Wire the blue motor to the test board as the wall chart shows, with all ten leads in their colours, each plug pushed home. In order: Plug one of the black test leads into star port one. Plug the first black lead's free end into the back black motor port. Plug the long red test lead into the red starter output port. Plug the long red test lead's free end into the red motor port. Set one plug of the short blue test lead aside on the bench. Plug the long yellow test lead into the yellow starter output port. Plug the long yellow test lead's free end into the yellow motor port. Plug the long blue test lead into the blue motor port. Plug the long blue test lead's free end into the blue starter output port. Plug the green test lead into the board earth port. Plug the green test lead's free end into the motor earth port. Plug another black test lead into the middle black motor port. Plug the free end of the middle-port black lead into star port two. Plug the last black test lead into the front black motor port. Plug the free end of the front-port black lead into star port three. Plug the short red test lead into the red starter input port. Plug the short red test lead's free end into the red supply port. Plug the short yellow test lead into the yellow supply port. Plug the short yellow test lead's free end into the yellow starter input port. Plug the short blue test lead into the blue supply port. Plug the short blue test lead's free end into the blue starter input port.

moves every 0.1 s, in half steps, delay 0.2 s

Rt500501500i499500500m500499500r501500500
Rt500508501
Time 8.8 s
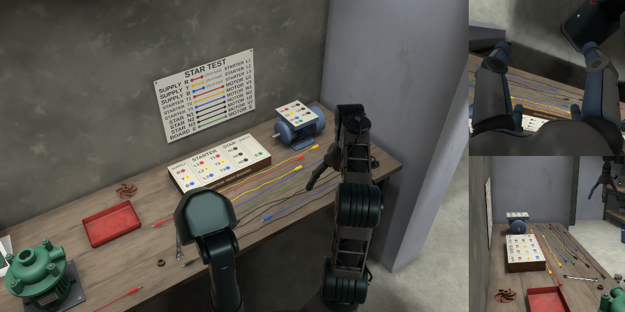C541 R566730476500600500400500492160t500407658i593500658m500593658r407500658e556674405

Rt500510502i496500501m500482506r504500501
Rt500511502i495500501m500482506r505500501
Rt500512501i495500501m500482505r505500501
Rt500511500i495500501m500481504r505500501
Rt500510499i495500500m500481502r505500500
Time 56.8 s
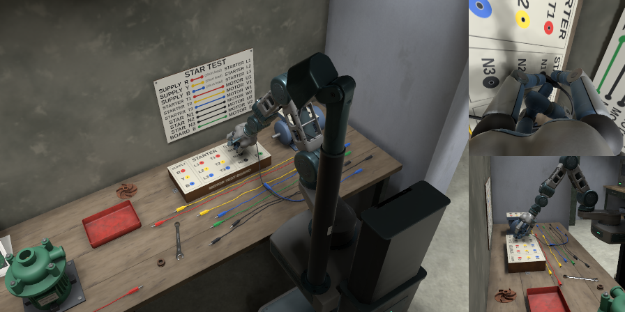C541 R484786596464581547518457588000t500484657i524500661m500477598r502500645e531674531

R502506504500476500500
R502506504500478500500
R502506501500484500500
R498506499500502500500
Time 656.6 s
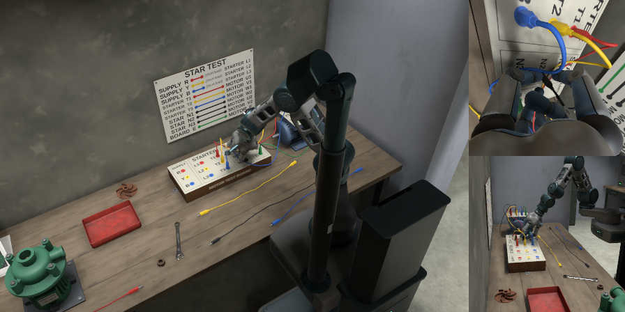C541 R487784586487585551508449586000t500476658i526500661m500476598r479500655e532675523

R494492501i502500498
R497498500497502495500
Ri500500499
hold
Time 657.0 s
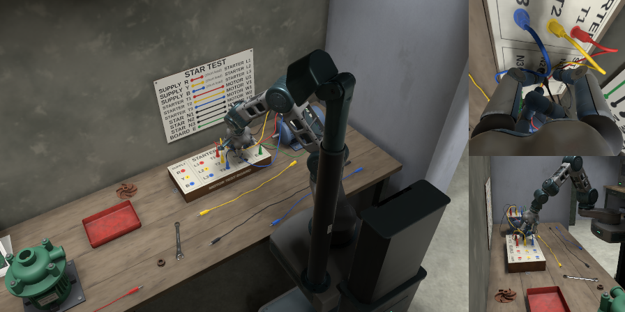C541 R486781586502591542505458590000t500480657i528500658m500476598r478500657e527676524

R500500500i493500501r507500500
Ri486500495r516500492
Ri484500493r516500492
Ri484500492r515500491
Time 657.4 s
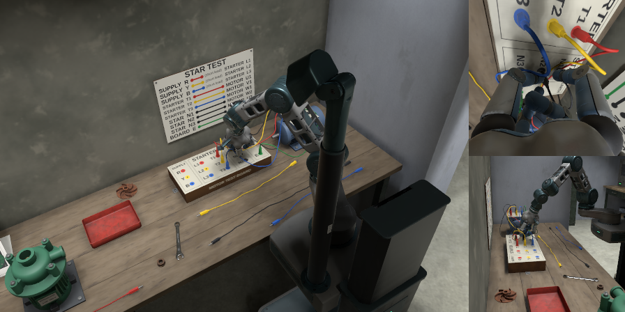C541 R486781586502591542505458591000t500480657i527500658m500476598r480500658e526676524

Ri487500494r514500491
Ri488500495r514500490
Ri487500493
hold
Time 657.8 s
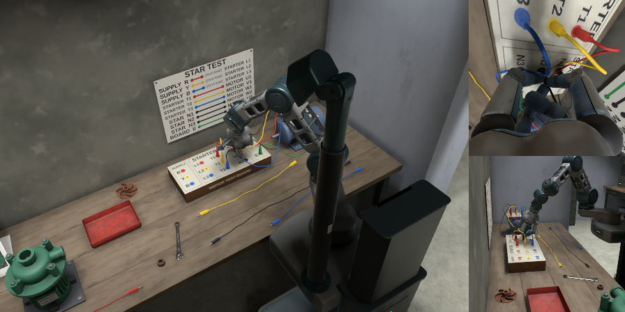C541 R486781586502591542505458591000t500480657i513500652m500476598r493500651e526676524

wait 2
R500506500
R500512500
R500518500
R501522498
R501526498
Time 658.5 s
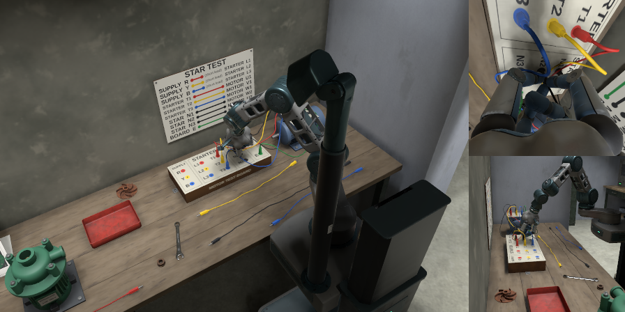C541 R486782586502591542505458590000t500480657i512500652m500476598r493500651e526676525

R501530498
R500528500
R500530500
R500534500
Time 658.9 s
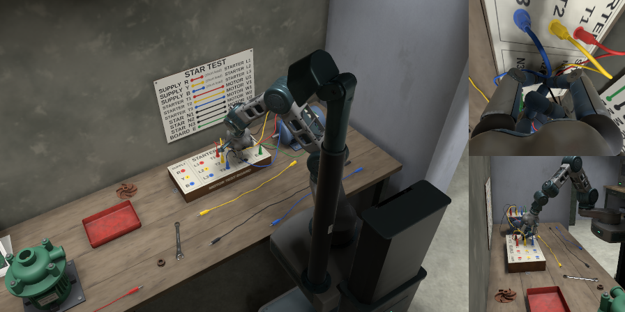C541 R486784586502590543505457590000t500480657i512500651m500476598r493500650e525677525

R500536500
hold
hold
R501528498
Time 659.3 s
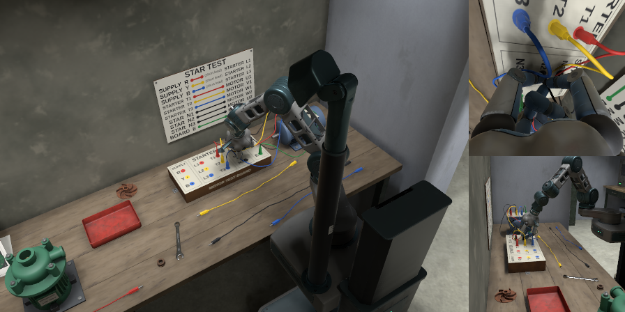C541 R486784586501590544506456590000t500480657i512500650m500476598r492500649e525678525

R501520498
R501514498
R500510500
R500510500
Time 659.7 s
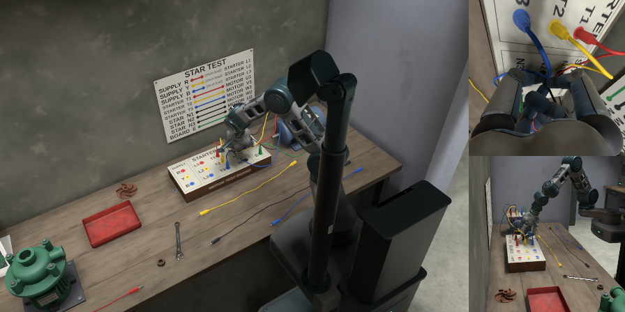C541 R486784586502590543505457590000t500480657i512500651m500476598r492500650e525677525

hold
hold
Rt500486500i507500499r492500500
Rr493500500
Rt500489500r493500500
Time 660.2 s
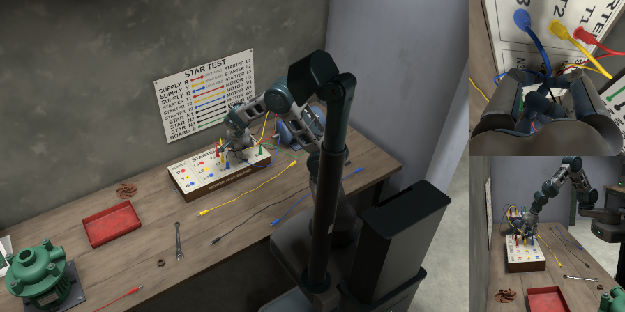C541 R486784586502590543505457590000t500479657i512500651m500476598r492500650e525677525

Ri507500500r491500501
Ri506500501r490500503
Ri501500503r496500504
Ri495500501r502500502
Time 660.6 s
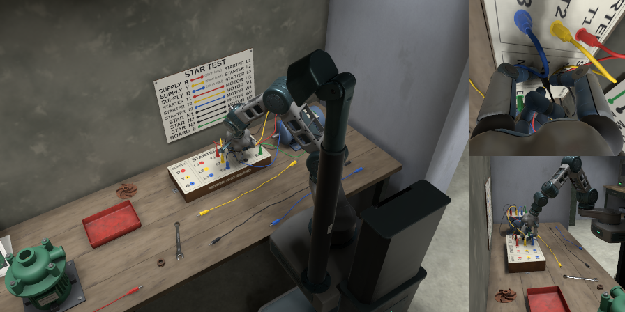C541 R486785586502591542505458591000t500466658i520500650m500476598r483500650e525678525

Ri493500501r504500501
Ri496500502r502500502
hold
Ri502500503r499500503
